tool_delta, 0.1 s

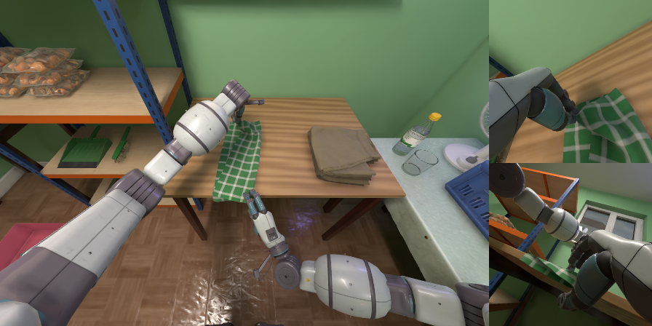R 20 627 295, -40 33 86, -14 -94 30, 71, tips 21 12 153, 30 103 154, 6 103 154. L -34 543 711, -2 99 11, 16 11 -98, 0, tips 20 -50 153, 31 -62 155, 5 -55 152. Base. Head 0 52. Camera 1385, 0 78 62, 100 0 0

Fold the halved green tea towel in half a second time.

R500500500500500500499t500500500i500500500m500500500 L498497500500500500500t507465483i497526487m502505496
